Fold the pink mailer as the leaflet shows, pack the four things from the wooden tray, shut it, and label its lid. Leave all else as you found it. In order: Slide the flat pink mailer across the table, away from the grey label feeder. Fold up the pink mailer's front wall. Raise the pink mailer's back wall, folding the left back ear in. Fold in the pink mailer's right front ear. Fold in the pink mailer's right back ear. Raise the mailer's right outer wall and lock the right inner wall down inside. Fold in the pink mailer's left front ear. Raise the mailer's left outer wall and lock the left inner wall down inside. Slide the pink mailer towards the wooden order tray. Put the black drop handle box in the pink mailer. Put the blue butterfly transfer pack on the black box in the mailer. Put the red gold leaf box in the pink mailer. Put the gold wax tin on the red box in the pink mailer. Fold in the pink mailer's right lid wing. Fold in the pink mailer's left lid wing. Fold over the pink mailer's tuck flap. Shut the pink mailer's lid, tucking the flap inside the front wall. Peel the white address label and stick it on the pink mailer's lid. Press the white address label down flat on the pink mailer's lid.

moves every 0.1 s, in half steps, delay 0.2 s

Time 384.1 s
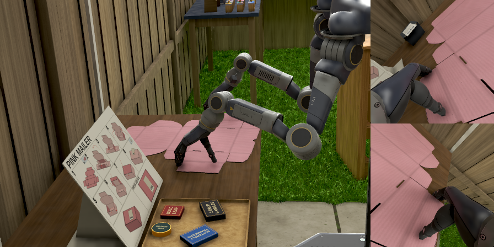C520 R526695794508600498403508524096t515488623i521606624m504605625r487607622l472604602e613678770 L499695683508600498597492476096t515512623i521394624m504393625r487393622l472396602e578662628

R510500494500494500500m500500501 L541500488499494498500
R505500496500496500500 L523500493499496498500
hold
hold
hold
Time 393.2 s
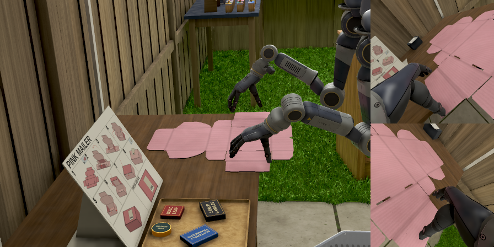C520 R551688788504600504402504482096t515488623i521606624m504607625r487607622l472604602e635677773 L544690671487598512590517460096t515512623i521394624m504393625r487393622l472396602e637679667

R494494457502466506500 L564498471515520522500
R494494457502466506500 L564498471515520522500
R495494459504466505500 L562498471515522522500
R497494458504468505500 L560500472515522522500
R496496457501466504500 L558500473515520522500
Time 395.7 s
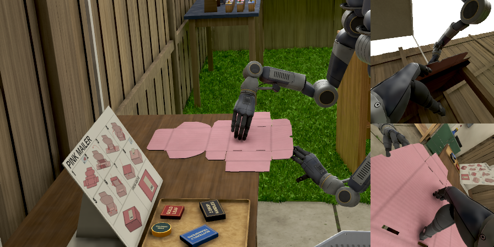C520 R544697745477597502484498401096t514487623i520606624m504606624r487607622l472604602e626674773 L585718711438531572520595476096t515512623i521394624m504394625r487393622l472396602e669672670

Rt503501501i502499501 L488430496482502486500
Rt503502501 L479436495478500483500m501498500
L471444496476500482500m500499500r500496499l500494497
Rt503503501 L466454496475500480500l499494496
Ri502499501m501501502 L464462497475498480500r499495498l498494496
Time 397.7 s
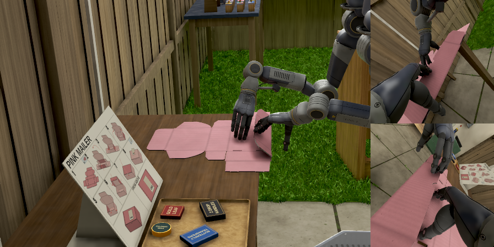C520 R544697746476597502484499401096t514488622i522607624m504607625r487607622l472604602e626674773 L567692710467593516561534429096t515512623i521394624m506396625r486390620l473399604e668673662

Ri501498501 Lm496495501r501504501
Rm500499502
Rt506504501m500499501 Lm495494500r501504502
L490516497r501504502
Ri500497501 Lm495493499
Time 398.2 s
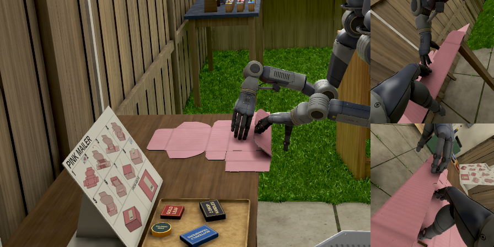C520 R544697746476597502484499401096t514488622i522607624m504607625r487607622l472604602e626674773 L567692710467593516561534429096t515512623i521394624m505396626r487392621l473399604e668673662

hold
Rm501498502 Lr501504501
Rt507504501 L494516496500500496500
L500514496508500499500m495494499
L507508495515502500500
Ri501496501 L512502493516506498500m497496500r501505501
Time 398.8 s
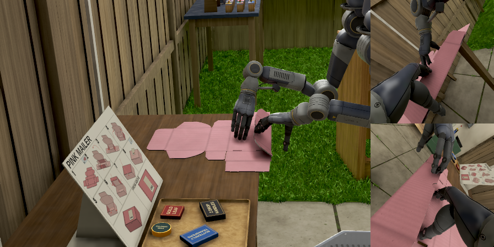C520 R544697745476597503484499401096t514488622i521607624m504607625r487607622l472604602e626674773 L567692710466592517560535429096t515512623i521394624m504394625r487392622l473399604e669673662

L514494492513510495500
L515484490512514491500m502503500r500504501
Rm500498502 L518474485509516486500t500495501i500509501m504510500r499505500l499505503
L527462470502510478500t500488501i500516501m503516500r499511499l500510504
Ri500495502 L536452454497504471500t500487501m502513500l500505502
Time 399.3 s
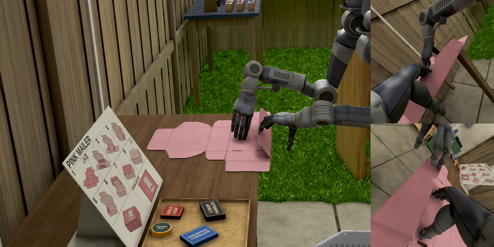C520 R544697745476597502485499401096t515487622i521607624m504607625r487607622l472604602e626674773 L571689709469589532556545430096t515512623i521394624m500389625r489396622l473399604e672671662

L539448446496500467500t500489500i500505500m501512500r499508499l500504501
Rt506504500m500497502 L535452452496498469500t500495500i500502500m500505500
Ri500494501 L521472472496500480500t500499500m500501500
Rt505504500 L505494490499500492500t500494500i500504500m500501500l499497499
Rt504504501i500494502 Lt500499500i500501500m500502500
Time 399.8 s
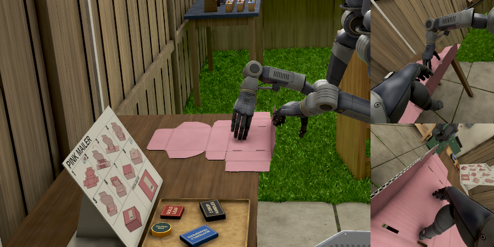C520 R544697745476597502485499401096t515487622i521606624m504607625r487607622l472604602e626674773 L581677698492594532562530428073t515497624i521409625m504409625r487409621l474411609e664675665

Rt502505501i500492502
Rt504505502i500490503 Li500499500
Ri500490503m501498502 Li500499500
Ri500488503 L494502502
Rt504506501i500488503 L490504502
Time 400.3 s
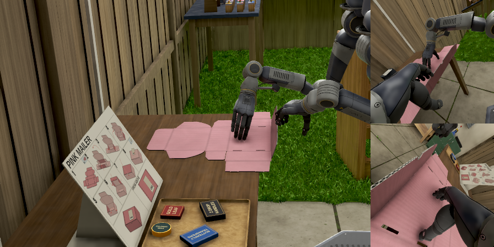C520 R544697745477597502485498401096t515487622i521606624m504606625r487607622l472604602e626674773 L583676696495595532563528428070t515495624i521411625m504410625r487410621l473411609e663675665

Rt504506501i501488503m501500501
Ri501487503
hold
Rm501500501
hold
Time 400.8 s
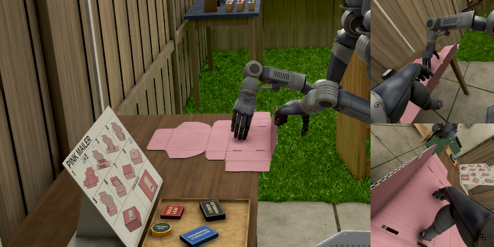C520 R544697745477597502484498401096t515486622i521605624m504606625r487607622l472604602e626674773 L582676696495595532563528428070t515496624i521411625m504410625r487410621l473411609e662675665

hold
hold
Rm501501501
hold
hold
hold
hold
hold
hold
Rm501502500
hold
hold
hold
hold
hold
hold
hold
hold
hold
hold
hold
hold
Rm501502500
hold
hold
hold
hold
hold
Rm501503501
hold
hold
hold
hold
hold
hold
hold
hold
hold
Rm500503500
hold
hold
hold
hold
hold
Rm501504500
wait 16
L488484479494514500500
Ri501486503 L481468462487524501500
L481472467487520501500
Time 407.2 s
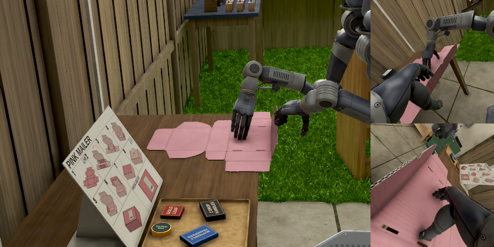C520 R544697745477597502484498401096t515487622i521605624m504606625r487607622l472604602e626674773 L582676696496595532562527426070t515496624i521411625m504410625r487410621l473411609e662675665

L486486482491512499500
L491490488496508500500
L491492488497506499500
Rm500503500 L489492489496506500500
L488490492496508501500
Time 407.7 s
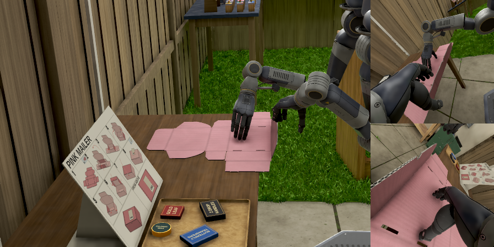C520 R544697745477597502484499401096t515487622i521605624m504607625r487607622l472604602e626674773 L579670689498597524550522416070t515496624i521411625m504410625r487410621l473411609e642679665

L488490492496508501500e469500480
L485494489496508500500e470498462
Rm500502500 L461498487493514498500e450492449
L432502492494522500500e428486449
Rm501501500 L415508501494524502500
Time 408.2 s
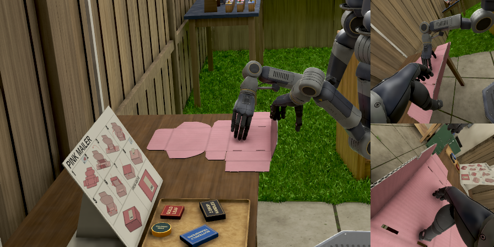C520 R544697745477597502484499401096t515487622i521605624m504608625r487607622l472604602e626674773 L575667686499598520544519412070t515496624i521411625m504410625r487410621l473411609e633680661

L406514507497524503500
L402516508497524503500
L401514511495524504500
Rm501500500 L401514511495524504500
L403516510497524503500
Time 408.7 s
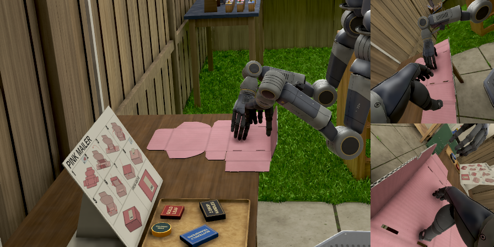C520 R544697745477597502484499401096t515487622i521605624m504608625r487607622l472604602e626674773 L552670686502599515522515403070t515496624i521411625m504410625r487410621l473411609e612674650

L405524516498524505500
L411530524496524506500
Rm501499500 L413536530495524504500
Ri502486504 L418538532495522504500
L430534530498520505500
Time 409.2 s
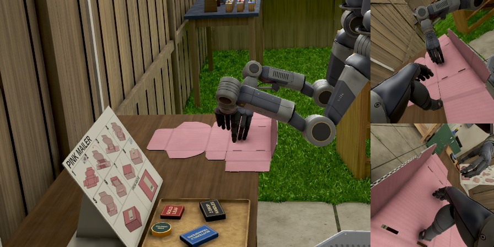C520 R544697745478597502484499401096t515487622i521605624m504608625r487607622l472604602e626674773 L527676691502599511498511401070t515496624i521411625m504410625r487410621l473411609e591661648

L447528523500516504500
Rt503505501i501486503m500498500 L471516514499508503500
L490506506
Rm500498501
hold
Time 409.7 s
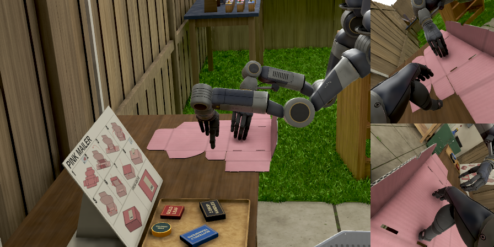C520 R544697745478597502484499401096t516487622i521605624m505607625r487607622l472604602e626674773 L513682696502600509484509402070t515496624i521411625m504410625r487410621l473411609e577647654

hold
hold
L500502500
hold
L500502500
Rm499499500
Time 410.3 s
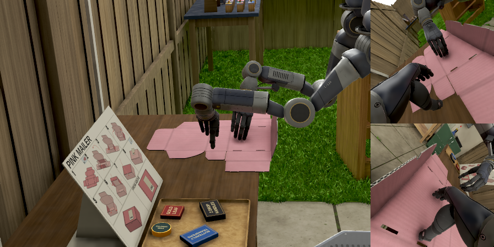C520 R544697745477597502484498401096t516487622i521605624m504606625r487607622l472604602e626674773 L513682697501600509484509402070t515496624i521411625m504410625r487410621l473411609e577647654

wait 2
Rm500499501
Rm500499501 Lt500501500i500499500m500502500
Lt500505501i499494501m500514497r500509499l499500500
Lt500510500i496489500m501534481r501528490l502520501
Lt500513499i495487498m502540462r502545468l506544487
Lt500511498i496490498m502529460r502539454l506547463
Lm501513473r502520458l503527451
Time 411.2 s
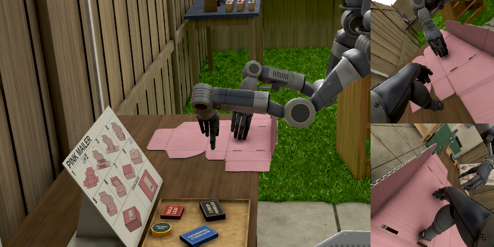C520 R544697745477597502484498401096t516486622i521605624m504606625r487607622l472604602e626674773 L513682697501600509484509402069t515503625i519402626m505436614r488430615l474423611e577648654

Lt500503499l500506466
Lm500502493l500499485
Rm500500501 Lm500500495l500499497
Lr500500499l501500498
Rm501500500 Lr500500499
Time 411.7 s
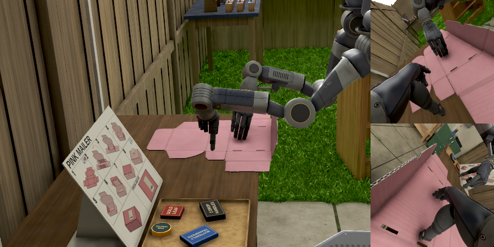C520 R544697745477597502484498401096t516486622i521605624m504606625r487607622l472604602e626674773 L513682697501600509484509402071t515512623i516394624m506457577r490460567l478461561e577648654

L497510499t500488502i499512502
L495532498t500484500i499517499
L493552498t500484497i500516497
L491560499t500489492i500512488
L493550498t501488484i501510484
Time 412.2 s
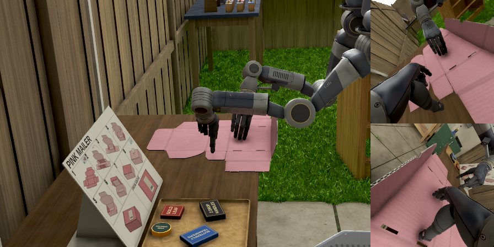C520 R544697745477597502484498401096t516487622i521605624m504606625r487607622l472604602e626674773 L513687696501600509484509402051t515499624i515409624m506457575r490460566l479461560e577648654

L496526500t501487494i500506498m500500499r500500499l500500499
L497508499t499500498i500500498m501500500
Lt499499496i500501497
Lt500492496i502511494m500500498r500500499l500500499
Lt500502499i500500498m499500500r500500501l500500501
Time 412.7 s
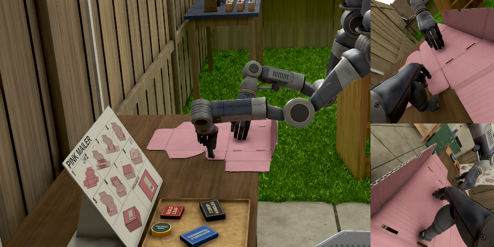C520 R544697745478597502484498401096t516487622i521605624m504606625r487607622l472604602e626674773 L512695696501600509484509402032t516486614i515420614m506457574r490460566l479461559e577648655

Lt500500501i500501500r500500501
Rm501501501 Lt500504497i499495498m500500501l500500501
hold
Li500498498
hold
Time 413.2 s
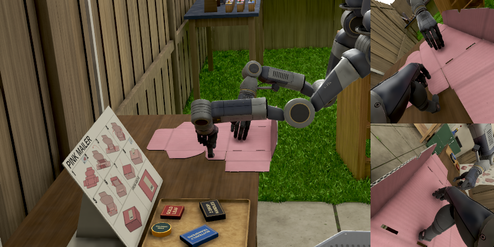C520 R544697745478597502484498401096t516487622i521605624m504606625r487607622l472604602e626674773 L512695696501600509484509402030t516484609i516423609m506457574r490460566l478461560e577648655

hold
Ri500486503
Rm501501500
L498506501
L499516503
L499526503
L499530503
L500524504
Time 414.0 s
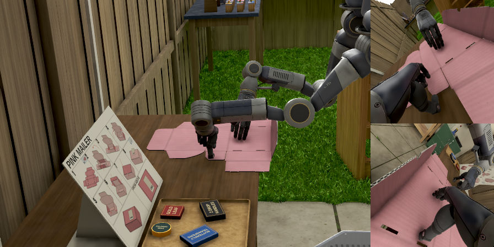C520 R544697745477597502484498401096t516487622i521605624m504606625r487607622l472604602e626674773 L512696696501600509484509402031t516485607i516421607m506457574r490460566l478461560e577648655

L500512511
L499504513
L501502514
L501496513
L500480511
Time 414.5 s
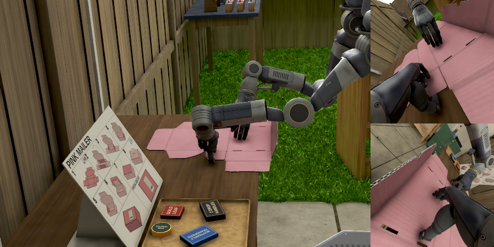C520 R544697745477597502484498401096t516487622i521605624m504606625r487607622l472604602e626674773 L512701698501600508484509402031t516485607i516421607m506457574r490460566l478461560e577649657

L501464513t500498499
L502460516
L502462523t500496498
L503464529
Rm501502500 L505468535
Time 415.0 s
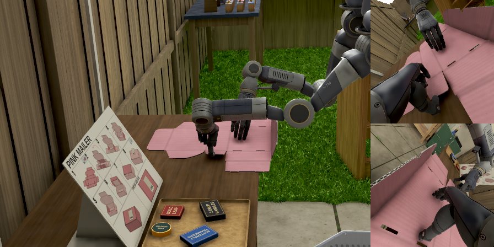C520 R544697745477597502484498401096t516486622i521605624m504606625r487607622l472604602e626674773 L512694700501600508485508402033t516487608i516421607m506457574r490460566l478461560e578649657

L506476538t500496498
L506482543t500496498
L507490545
L508496546e498500512
L507502545
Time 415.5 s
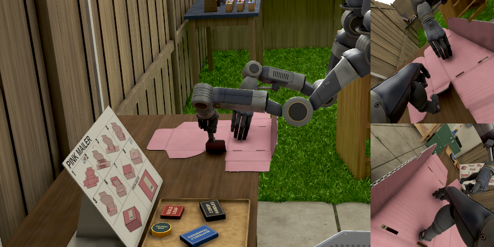C520 R544697745477597502484498401096t515486622i521605624m504606625r487607622l472604602e626674773 L513685707501600508485508402029t516483607i516421607m506457574r490460566l478461560e577648659

L503510535t501500500i500501500
L496524512496500500500t501498500i501504499m500500499r500500499l501500499
L490534491493500503500t501494500i501508498m500500497r500500497l501500497
L489536487494500507500t500490499i502514496
L489534487497500510500t500492499i502515496m500500497r500500497l501500497
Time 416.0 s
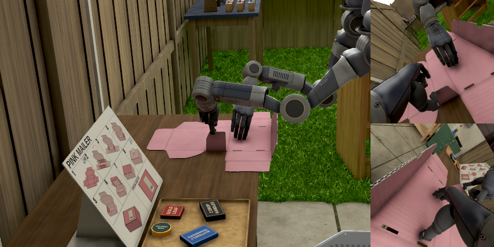C520 R544697745477597502484499401096t515487622i521606624m504607625r487607622l472604602e626674773 L515683717500600507484507401022t517477605i516423607m506457574r490460566l479461560e576647663

L488516492500500511500t501490498m500500497r500500497l501500497
Rm502501501 L493510492498500512500i501506499m500500497r500500497
L493512494497500514500t499508503i498494505m500500503r500500502l500500501
L493512494498500512500i499495505m500500506r500499505l499500504
L493512494t500506503m500500504r500500503l500500502
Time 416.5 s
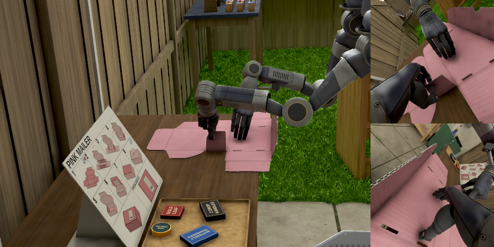C520 R544697745477597502484499401096t515487622i521606624m504607625r487607622l472604602e626674773 L512688714491600503484502401001t518464603i519440603m506456568r490460561l479461555e578650661

L494514491t500500501m500500506r500499502l500500503
L494514491t501494498i501506498m500500504r500499500l500499500
Rm502500500 L494514491t501488495i502512495m500500501r500499498l500499498
L494514491t502482491i503517491m500499499r500500497
L494514491t501485493i502513493m500500497l501499498
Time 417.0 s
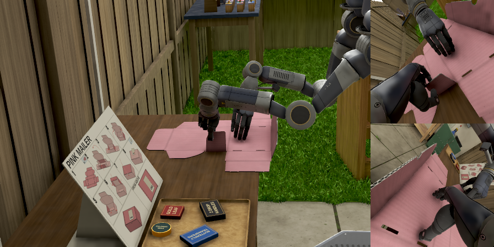C520 R544697745477597502484498401096t515487622i521605624m504607625r487607622l472604602e626674773 L511688713485599503484501401009t517470606i518436607m506457569r490460565l479461559e580652660

L495512493t502485493i502511495m500500498r499500497l501499498
L495512493i502511494m500500497l501499498
L496512495t502483491i503514493r500500497l500500498
L496512495i503515492m500499498r500499497l500500498
Lt502483490i503516492l500500498
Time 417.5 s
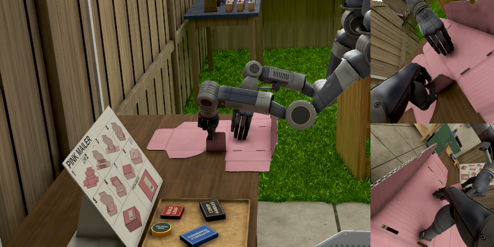C520 R544697745477597502484499401096t515487622i521606624m504607625r487607622l472604602e626674773 L511688711485599503484501401000t518461603i520446604m507456565r490459561l479459555e580652659

Li503516491r500499497l500500498
hold
hold
Lr500499499l500499499
Rm502499501
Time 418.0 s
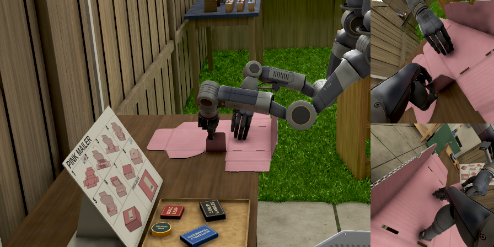C520 R544697745477597502484499401096t515487622i521606624m504607625r487607622l472604602e626674773 L511688710485599503484501401000t518461604i520446605m507455563r490458557l478459552e580652659

hold
hold
hold
hold
hold
hold
hold
hold
hold
Rm501498501
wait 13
Ri501486503m502498500
hold
hold
Ri502486504m501498501
hold
hold
hold
hold
hold
hold
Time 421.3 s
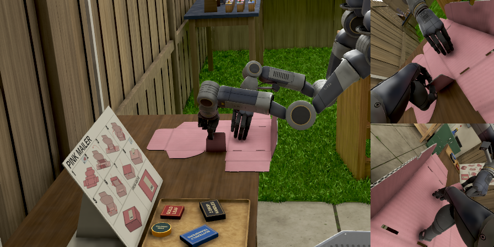C520 R544697745477597502484498401096t515487622i521605624m504606625r487607622l472604602e626674773 L511688710485599503484501401000t518461604i520446605m507455563r490457556l478458551e580652659

hold
Rm500497501
hold
hold
hold
hold
hold
Rm499497501
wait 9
Li503516489r499499499
Ri503486503
hold
hold
hold
hold
L510508498500498506500
L524500495501498514500
Rm499498501 L536494494501500514500
L543496496501502514500
L545500495500500517500
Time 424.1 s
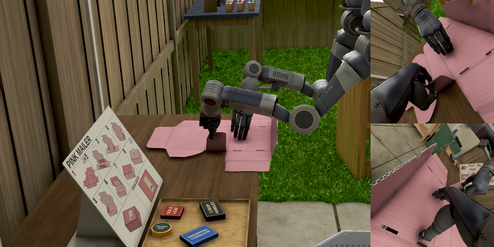C520 R544697745477597502484498401096t516486622i522605624m504606625r487607622l472604602e626674773 L512687710479598504485500401000t517461605i520446605m507455563r490457556l478458551e583656657

Rm499498501 L545504495500500515500t505481488i504518488
L544506498498498516500
Ri500486503 L545512500498494516500
L544516502498490516500
L542522503496484517500
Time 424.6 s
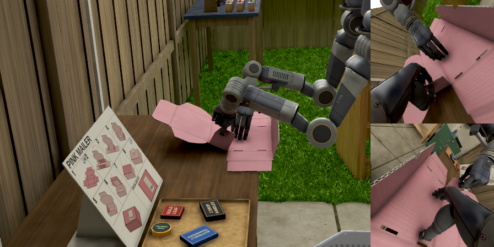C520 R544697745478597502485498401096t516487622i523605624m504606626r487607622l472604602e626674773 L522684708463593504486499401000t516461605i519446606m507455563r490457556l478458551e597667654

Ri500486503 L539526506497480514500t505480486i504518487
Rm500499500 L535530508498476512500
Ri500486503 L529532508502474510500
Rm501499500 L521532509504472511500
L514528509506476509500
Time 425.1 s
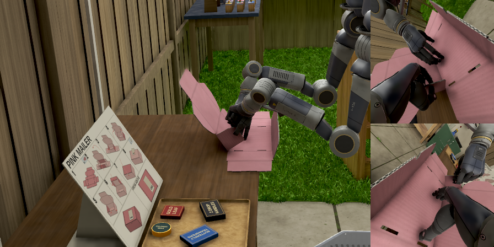C520 R544697745477597502485498401096t515487622i522605624m503606626r487607622l472604602e626674773 L532685709448585495503496400000t515461605i519447606m507455562r490457556l478458551e615676656

Ri500486503 L509528507504482505500
Rm502499500 L501528504503490501500
Ri499486504 L498532501499496498500
L493536498
L490538497i504517488
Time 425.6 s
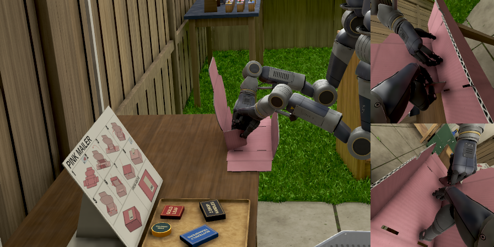C520 R544697745477597502485498401096t514487622i522606624m503606625r487607622l472604602e626674773 L536689711442581489522502402000t515461605i519447606m507455562r490457556l478458551e630679660

Rm503499501 L490532495
Ri502486503
hold
Ri503486503
hold
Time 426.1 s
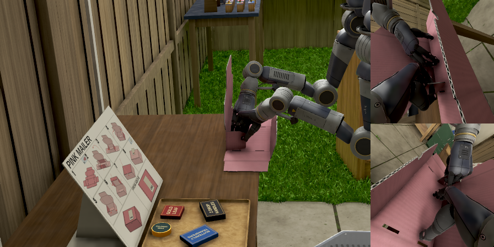C520 R544697745477597503484499401096t514487622i519605624m503606625r487607622l472604602e626674773 L537691711442580488522502403000t516461605i519447606m507454561r490457556l478458551e632679660

Rm504499501
hold
Ri503486504
hold
hold
hold
Rm503498501
hold
hold
hold
Ri503486503
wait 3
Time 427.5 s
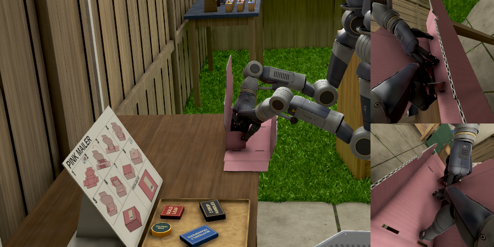C520 R544697745476597503483499401096t515487622i521605624m504607625r487607622l472604602e626674773 L537691711442580488522502403000t516461605i519447606m507454561r490457556l478458551e632679660

hold
hold
Rm502498501
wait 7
R512510504500504483500t501516504i501483503m501493500r500494500l500496502
R522482506493512472500t501522503i500482502m500488500r500488500l500491505
R523456510490516474500t501519502m499489500r500488500
R520436512487516477500i500493499m499488500r500488500l501494503
R521434515487516477500t499507499i500491499m500488500r500488500l501492503
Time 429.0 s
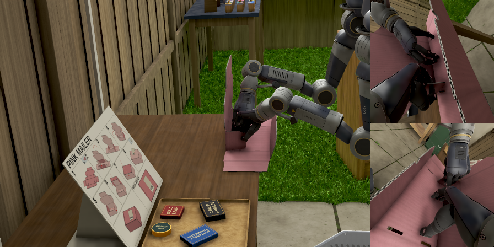C520 R547695745486599501479498402081t515500625i521592626m505600625r488600622l472600604e625674773 L536691711442580488522502403000t516462605i519447606m507454561r490457556l478458551e632679660

R520436518487516477500t500506500i500491500m500488500r500488500l501490502
R521444520484516476500t500501500i500495500m500490500r500490500l500490502
R521452522485518478500t500502500i500498500m500495500r500495500
R520464524488522481500t500505500i500496500m500499500r500497500l500495500
R521478526492524484500t501521497i500489498m500496499
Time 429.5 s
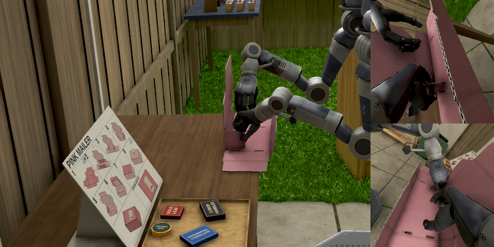C520 R553678749506599487463491408052t515513624i521579626m504582625r488582622l473586609e619671775 L536691711442581488522502403000t516462605i519447606m507454561r490457556l478458551e631679660

R522488530492526484500t500502500i500498500m500498500
R523492532492526486500t500496500i500504500m500499500
R523494532492526486500t499490501
R522496530494526485500
R521496531494526485500e520508514
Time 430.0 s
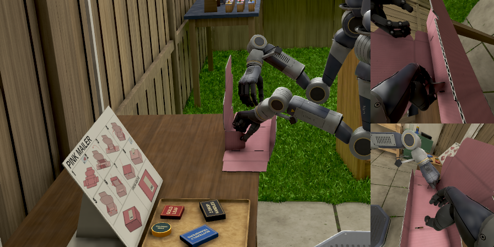C520 R560671757517595475441489420041t515520624i521575625m504578625r488579622l473580609e622672776 L536691711442581488522502403000t516462605i519447606m507454561r490457556l478458551e631679660

R522496530492526486500e527508519
R527500524490528487500e537512511
R531506518489530489500e544516498
R532508515488530492500
R534510515488528492500
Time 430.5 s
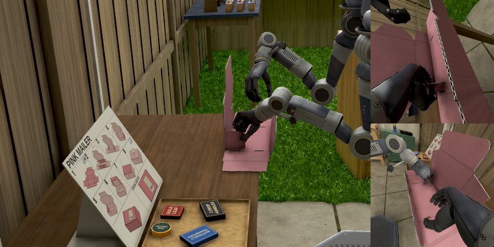C520 R567670764521590463421493439047t515516624i521578625m504578625r488579622l473580609e629674778 L536691711442581488522502403000t516462605i519447606m507454561r490457556l478458551e631679660

R534510515487528490500
R534510515489530489500
R534510515490530491500
R536510514488528492500
R536510514487528490500
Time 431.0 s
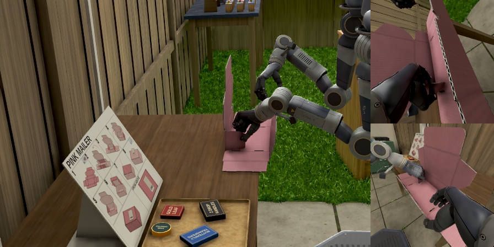C520 R577672768515584448407495464047t515516624i521578625m504578625r488579622l473580609e642678773 L536691711442581488522502403000t516462605i519447606m507454561r490457556l478458551e631679660

R527510515490528491500
R502510510493520494500
R476514505496510495500
R468526502
R473542498
